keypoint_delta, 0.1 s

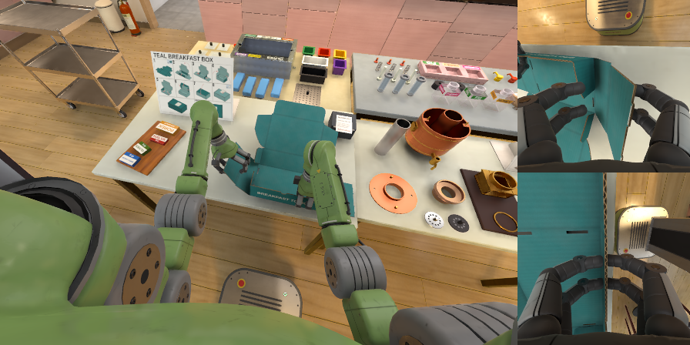R 169 711 312, -4 99 -16, -21 -17 -96, 0, tips 19 -6 129, 18 7 133, -18 7 131, -18 -7 130. L -87 654 420, 31 93 -19, -92 34 17, 47, tips 18 32 131, 18 -32 130, -18 -32 131, -18 32 130. Base. Camera 1557, 0 85 53, 100 0 0

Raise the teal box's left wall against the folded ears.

R494518478508500528508505527t500515488i499474481m500472473r500527476 L523494469501502527493510523t500500499i500501500m500499500r500499500 B500500500
